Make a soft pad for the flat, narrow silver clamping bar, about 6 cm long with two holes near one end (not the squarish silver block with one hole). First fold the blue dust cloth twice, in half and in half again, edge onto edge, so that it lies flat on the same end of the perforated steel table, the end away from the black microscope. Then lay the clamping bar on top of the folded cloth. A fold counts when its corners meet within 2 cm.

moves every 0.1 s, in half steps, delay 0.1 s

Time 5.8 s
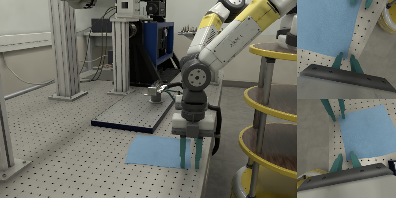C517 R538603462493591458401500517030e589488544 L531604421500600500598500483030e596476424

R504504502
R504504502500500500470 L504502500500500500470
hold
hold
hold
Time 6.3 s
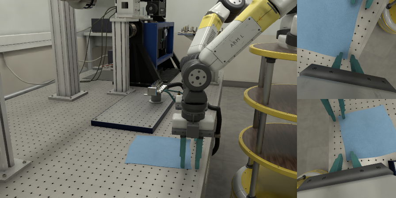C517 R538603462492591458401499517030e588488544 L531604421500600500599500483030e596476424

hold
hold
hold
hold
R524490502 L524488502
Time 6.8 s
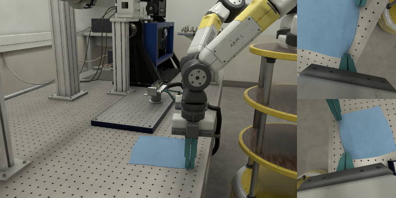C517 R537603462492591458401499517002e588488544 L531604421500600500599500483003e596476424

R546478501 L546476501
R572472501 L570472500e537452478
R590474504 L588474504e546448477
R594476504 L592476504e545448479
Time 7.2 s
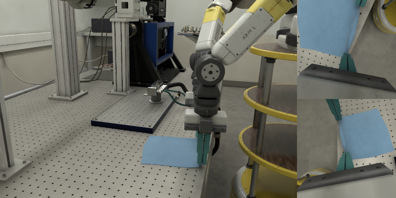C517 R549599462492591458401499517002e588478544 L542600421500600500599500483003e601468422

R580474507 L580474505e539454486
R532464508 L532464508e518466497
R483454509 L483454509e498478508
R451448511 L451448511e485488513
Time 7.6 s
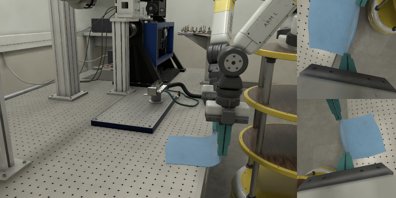C517 R560592463492591458402499517002e591463541 L553593422500600500599500483003e609457419

R441450512 L441450512e479494515
R433458514 L433458512e471504516
R433468512 L433468512e467512518
R459482507 L459482509e477512513
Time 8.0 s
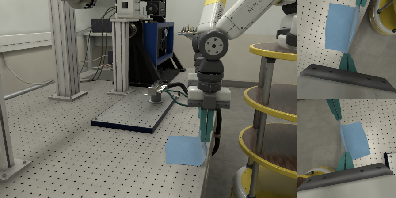C517 R546583465493591458401500517002e589463549 L539584425500600501599500483003e605455422

R488494503 L488492505e490508503
hold
hold
hold
hold
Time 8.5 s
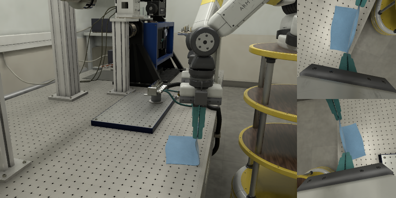C517 R543582466493591458401500517002e588465551 L536583425500600500599500483003e602456424

hold
L502498500
R494502502500498500500 L496504502
R474516506500494500500 L480518505498494500500
R459532509500494500500 L468532506498492500500
R457540507 L462540506
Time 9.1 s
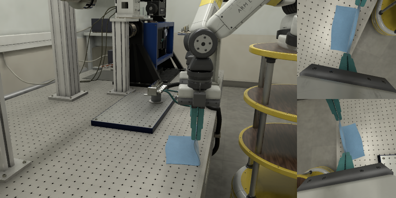C517 R540583466494591459401500515002e587469551 L534585426500600500599500485003e600458424

R464542504 L466542506
R472540504 L472540504
R478536505 L478536505
R482532505 L482532503
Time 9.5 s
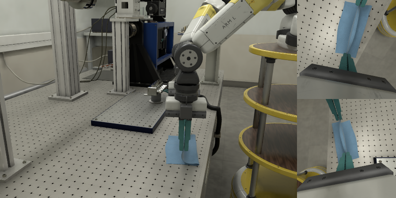C517 R531593468494591458401500514002e586483550 L526594427501600500599499487003e593468427

R484530503 L484528503
R488526501 L486524503
R492518501 L490518501
R496506502 L496508502
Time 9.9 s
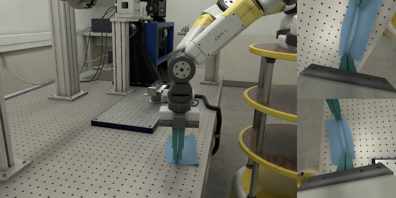C517 R527600468494591458401500514002e588493548 L522601427500600500599500487003e590476430

R502500502500498500500
hold
hold
hold
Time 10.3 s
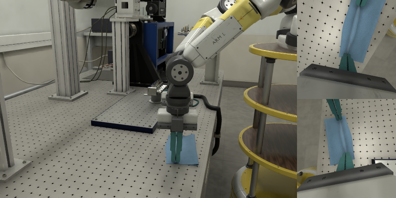C517 R527601468495591458401500513002e588495547 L521602427500600500599500487003e589477430

R502496500500500500523 L504498500500500500523
hold
hold
hold
hold
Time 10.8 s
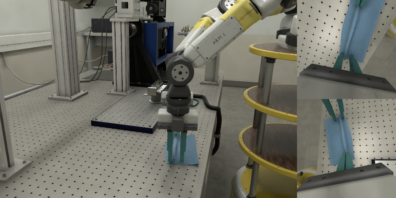C517 R527601468495591458401500513012e589495547 L521602427500600500599500487026e589477430

hold
R498496502500500504500 L496494502500500502500
R484490505499500508500 L482490503501500508500
R474482506501500512500 L472482504501500512500
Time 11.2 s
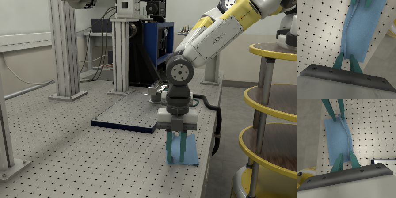C517 R526601468493591458401498513025e588495547 L520602427499600500599501487026e589477430

R470474506501500514500 L468474506501500514500e506498492
R475460508501500512507 L474468506501498512500e508492493
R485436519 L488466501502490506500e504482496
R496416534500502502519 L500466500502478502500
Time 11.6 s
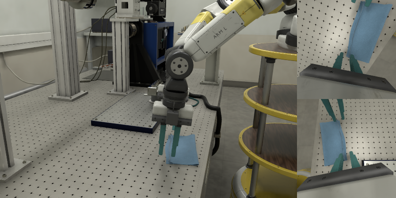C517 R519594470485590459401490513025e588490548 L514597428490600501599510488026e590475429

R498408556500504500500 L510476499502464498500
R497418582500510498500 L512486497502454498503
R493442606500522496500 L514490497502452498500
R492464622500532494500 L512490499502452498500
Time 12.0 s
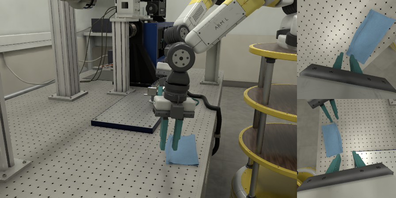C517 R518576484483590460402490519044e585470560 L516593427491600500598509517026e590469430

R492474628500534494500 L512490499502450496500
R492476630500534496500 L514490497502450496504
R492478630500534496500 L512488497502452498500
R492478630500534494500 L514490497502452498500e496494506
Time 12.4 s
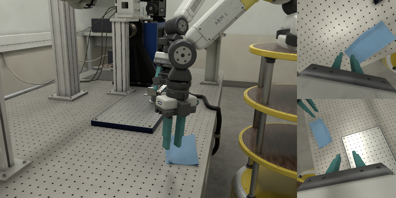C517 R516571512476591465410493544044e587455575 L518591427494600498585506552030e589465432

R492476630500536494500 L514490499502450496500e496496506
R492476630500536494500 L514490497502450496500
R492476630500534496500 L512488499502452498500
R494478632500534496500 L512490499502452498504
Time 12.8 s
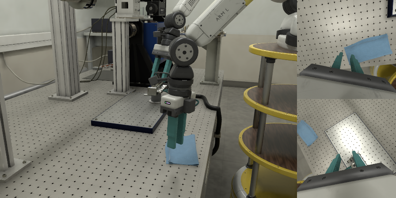C517 R513566540471592472425497566044e591445588 L520589426496600498561503580030e589462433

R494476630500534494500 L512490499502452496500
R492480628500534494500 L512488497502450496500
R492488626500536496500 L512488497502450498500
R495506614500530496500 L512492499502460498500
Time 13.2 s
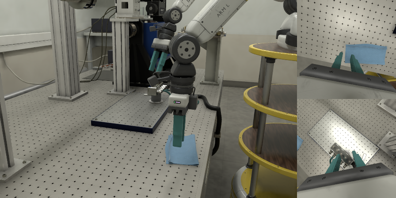C517 R511562568469593480445499583044e596440599 L523587425499600499527501596031e588459435

R496540592500520498500 L508494501502478498500
R498576570
R497602554500502500500
R499596540
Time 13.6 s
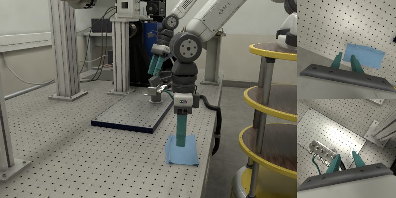C517 R510573587468593484456500590044e596446608 L524587425500600500513500599034e587458436

R501552518
R502512504 L502498500
hold
hold
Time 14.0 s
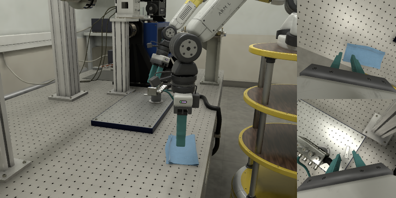C517 R510584591468593484456500590044e593457611 L524587425500600500513500599034e587458435

hold
hold
R502496500
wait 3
R502498500 L510508535498500500525
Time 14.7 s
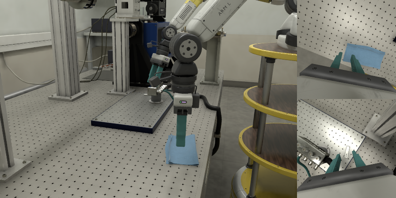C517 R510584591468593484456500590044e593457611 L524587425500600500513500599034e587458436

L518518567498498500540e483488523
L521520581500498502540
L521522577500498500540
L518524571500498500540
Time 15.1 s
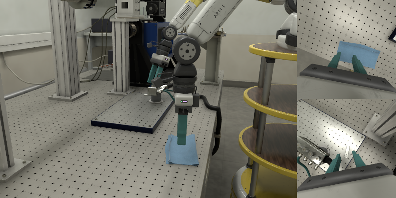C517 R510584591468593484456500590044e593457611 L526590436500600500512500599054e585455439

L512526559500498500527
R502498500 L504532534
L493536514
L484532503
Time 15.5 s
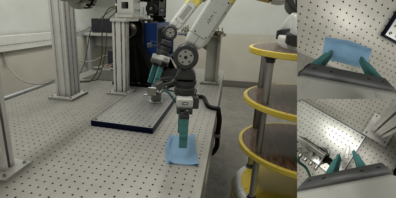C517 R510584590468593484456500590044e593457611 L529597448500600499511501599100e579456446

L478522503
L472512504
L466504506
L464498506
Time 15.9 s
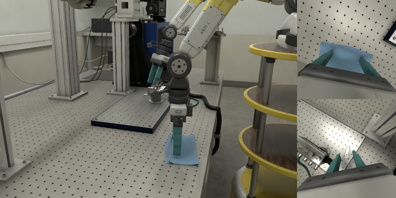C517 R510584590468593484456500590044e593457611 L524602449500600500511500599100e577463447

L468492506
L474474504
L480458501500500500490
L493452482500500500486
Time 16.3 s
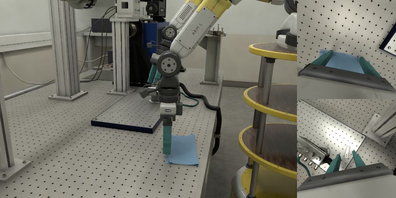C517 R510584590468593484456500590044e593457611 L516601450500600500511500599100e575466449

L509456458500502502460
L524464433e535484458
L533468418500502500460
L540472410500502500460
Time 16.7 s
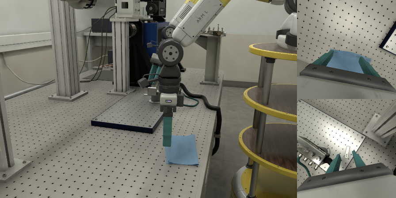C517 R510584590468593484456500590044e593457611 L517591442500600500512500599086e580460444

L535474418500502500470
L523484449
hold
L502496500
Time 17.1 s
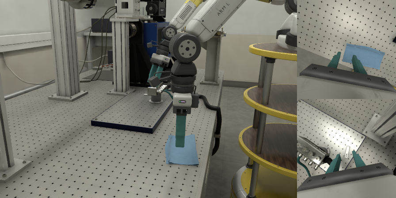C517 R510583590468593484456500590044e593457611 L524587425500600500513500599035e587458436

hold
hold
hold
L513510551500500500492
L522524602500498500484
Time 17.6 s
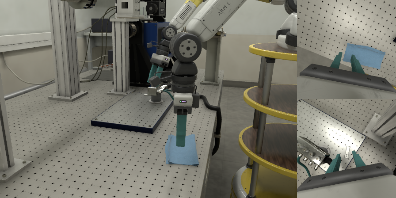C517 R510584590468593484456500590044e593457611 L524587425500600500513500599034e587458436

L524528624
L527528620500498500486e460488556
L525528614e460496558
L519530605
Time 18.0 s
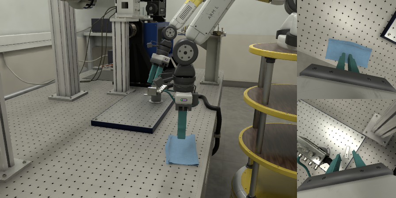C517 R510584590468593484456500590044e593457611 L528593449500600500512500599012e580453446

L508534589
L498538566
L484528537
L475514516
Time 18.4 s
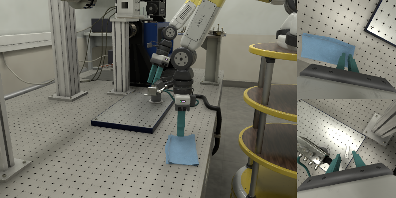C517 R510584590468593484456500590044e593457611 L530601468500600500512500599012e572455458

L470504506
R502498500 L470500504
L478500503
L488502503
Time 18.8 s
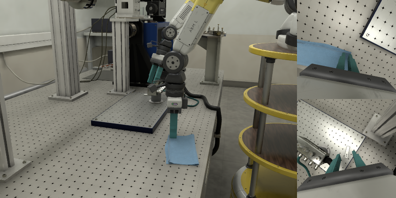C517 R510584590468593484456500590044e593457611 L524603470500600500512500599012e570460460

L494502502
L500496500
L502482500
L502466494
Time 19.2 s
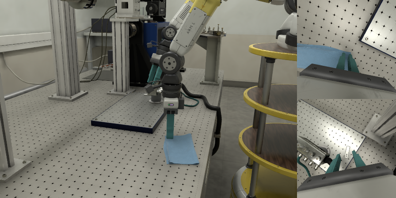C517 R510584590468593484456500590044e593457611 L522603470500600500512500599012e570462460

L506458462
L511460427
L516476399e540500430
L519494385
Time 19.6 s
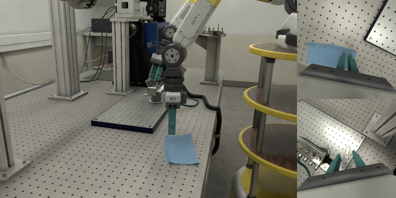C517 R510584590468593484456500590044e593457611 L523596462500600500512500599012e574456455

L518506381
L513512391
L504524412
L490534435
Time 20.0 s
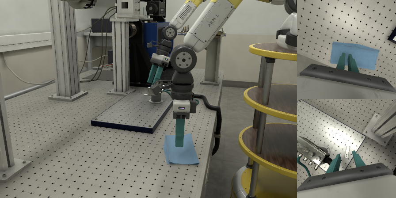C517 R510583590468593484456500590044e593457611 L526597437500600500512500599012e582461440

L478528469
R502498502 L472514492
L468504506
L470500506
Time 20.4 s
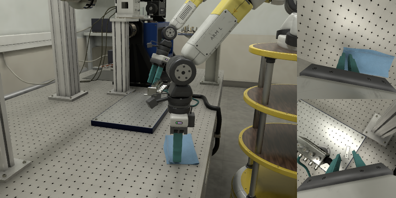C517 R510584590468593484456500590044e593457611 L521603429500600500512500599012e582471438

L478500505
L486502503
hold
R502498500 L500496500
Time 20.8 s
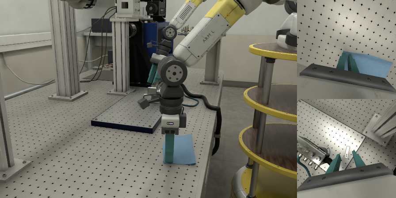C517 R510583590468593484456500590044e593457611 L516603429500600500512500599012e580475440

L502480500
L504466498500500500511
L516452493
L531442486500502500522e525448480
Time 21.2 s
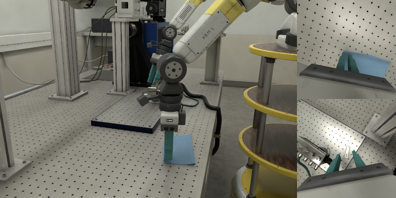C517 R510583590468593484456500590044e593457611 L516600429500600500512500599012e580472440

L539440482
L537444484500502500500
L523464491
hold
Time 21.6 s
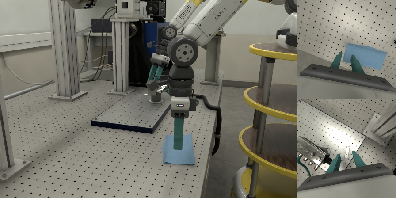C517 R510583590468593484456500590044e593457611 L523588426500600500513500599034e587459436

R502500500
hold
hold
hold
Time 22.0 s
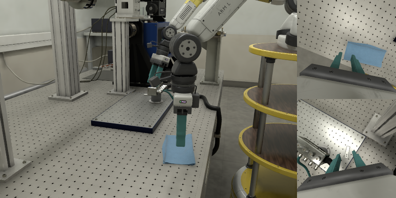C517 R510584590468593484456500590044e593457611 L524587425500600500513500599034e587458435

L502528502504500500500
L500560504508498501500
L502568506508496499500
L502558504506498500500
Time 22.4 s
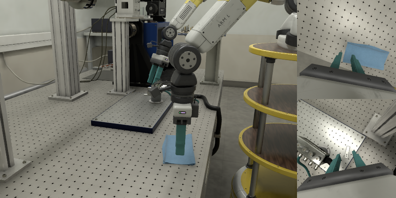C517 R510584590468593484456500590044e593457611 L524595426501600504512496599034e587464434

L502544502
L502532500502500500500
L502516502
hold
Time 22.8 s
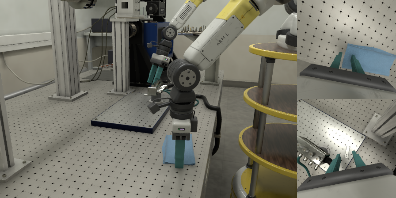C517 R510584590468593484456500590044e593457611 L524604426501600506512494599034e586475434

hold
L502504502500500500466
hold
L502506502
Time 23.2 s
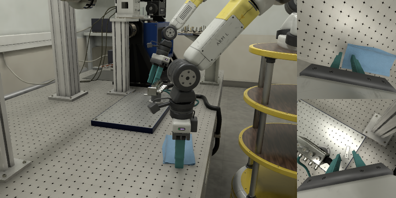C517 R510584590468593484456500590044e593457611 L524604426501600506512494599034e585475434

hold
hold
hold
hold
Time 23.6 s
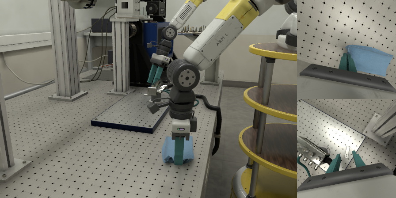C517 R510584590468593484456500590044e593457611 L523604426501600506512494599003e585475434

hold
L507478516494500502500
L510450535486500501500
L509436547480500503500e475408551
L509440551478500503500e468412568
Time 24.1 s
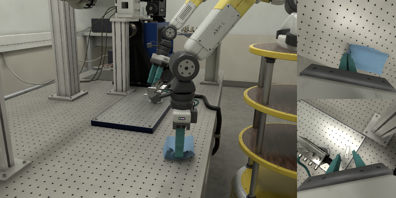C517 R510584590468593484456500590044e593457611 L524598431500600499512501599003e584466437

L511448555474500502500e458420592
L510456561472500502500
L510464565470500502500
L510470561472500502500
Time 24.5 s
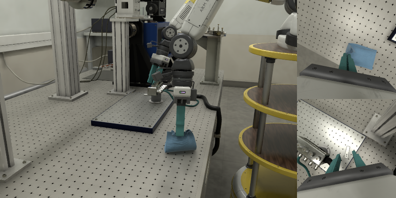C517 R510584590468593484456500590044e593457611 L526588443497598480512520597003e576448455

L508480539482500503500
L503490512492498501500
L502498500
R502498500
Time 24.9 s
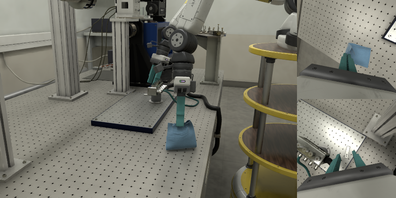C517 R510584590468593484456500590044e593457610 L527584450496595469511531594003e571441475

hold
hold
R502498500
L505504512494500502500
L510516537482500503500
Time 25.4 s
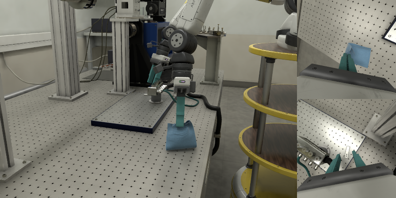C517 R510584590468593484456500590044e593457611 L527585450496595469511532594003e570441475

L511524553474500502500
R502498502 L511526551472500502500
L509528545474500504500
L508530539480500505500
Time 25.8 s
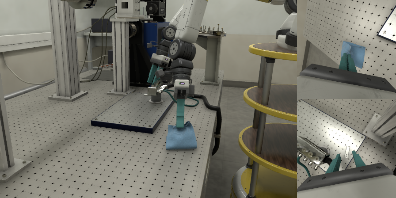C517 R510584590468593484456500590044e593457611 L529590460494588453510548587003e564447499

R502498500 L506532534486500503500e490550562
L506532528490500501500
L504530524492502499500
L505526518
